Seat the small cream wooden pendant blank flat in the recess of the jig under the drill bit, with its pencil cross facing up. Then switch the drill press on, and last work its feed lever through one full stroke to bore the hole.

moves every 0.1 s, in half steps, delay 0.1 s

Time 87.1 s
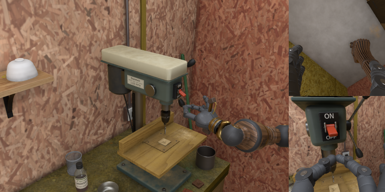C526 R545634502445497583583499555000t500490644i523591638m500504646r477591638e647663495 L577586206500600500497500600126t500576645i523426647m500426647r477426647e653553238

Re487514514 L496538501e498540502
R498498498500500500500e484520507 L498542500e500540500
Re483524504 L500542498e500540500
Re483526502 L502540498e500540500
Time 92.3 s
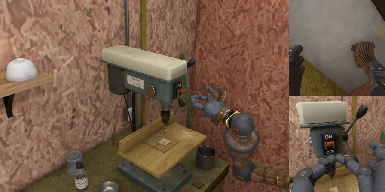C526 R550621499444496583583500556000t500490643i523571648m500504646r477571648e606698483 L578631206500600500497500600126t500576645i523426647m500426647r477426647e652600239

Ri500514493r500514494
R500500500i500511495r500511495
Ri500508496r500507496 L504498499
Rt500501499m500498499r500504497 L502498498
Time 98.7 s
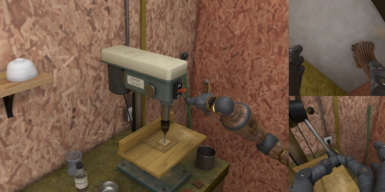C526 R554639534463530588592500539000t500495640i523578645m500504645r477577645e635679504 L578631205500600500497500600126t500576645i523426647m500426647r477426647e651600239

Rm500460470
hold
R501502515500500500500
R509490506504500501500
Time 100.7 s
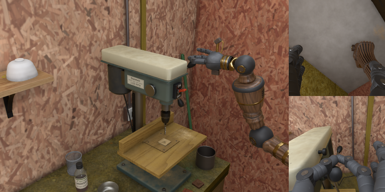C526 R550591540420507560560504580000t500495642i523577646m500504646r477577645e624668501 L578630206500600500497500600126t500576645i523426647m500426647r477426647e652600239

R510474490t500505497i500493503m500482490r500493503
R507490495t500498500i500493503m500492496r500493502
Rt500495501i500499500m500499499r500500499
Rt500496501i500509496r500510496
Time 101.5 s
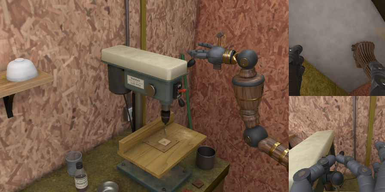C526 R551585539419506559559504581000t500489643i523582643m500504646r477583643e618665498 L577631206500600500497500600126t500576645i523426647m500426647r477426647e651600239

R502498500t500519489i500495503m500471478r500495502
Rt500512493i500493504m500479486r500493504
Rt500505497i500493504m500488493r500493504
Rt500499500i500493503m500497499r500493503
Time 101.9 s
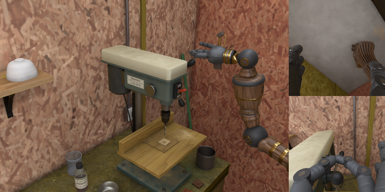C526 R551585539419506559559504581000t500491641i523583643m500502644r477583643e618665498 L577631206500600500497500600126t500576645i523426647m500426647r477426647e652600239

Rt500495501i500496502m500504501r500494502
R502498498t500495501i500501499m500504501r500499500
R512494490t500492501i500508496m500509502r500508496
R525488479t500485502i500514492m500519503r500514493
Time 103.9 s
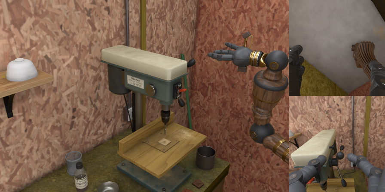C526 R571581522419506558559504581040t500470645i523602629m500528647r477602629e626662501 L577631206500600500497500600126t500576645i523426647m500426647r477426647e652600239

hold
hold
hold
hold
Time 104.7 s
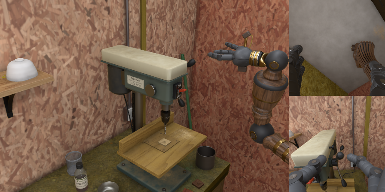C526 R571581522419506558559504581040t500470645i523602629m500528647r477602629e625662501 L577631206500600500497500600126t500576645i523426647m500426647r477426647e652600239

hold
hold
hold
hold
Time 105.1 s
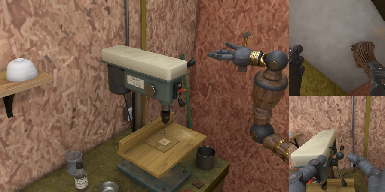C526 R571581522419506558559504581040t500470645i523602629m500528647r477602629e625662501 L577631206500600500497500600126t500576645i523426647m500426647r477426647e652600239

hold
hold
hold
hold
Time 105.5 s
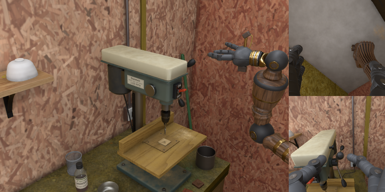C526 R571581522419506558559504581040t500470645i523602629m500528647r477602629e625662501 L577631206500600500497500600126t500576645i523426647m500426647r477426647e652600239

done
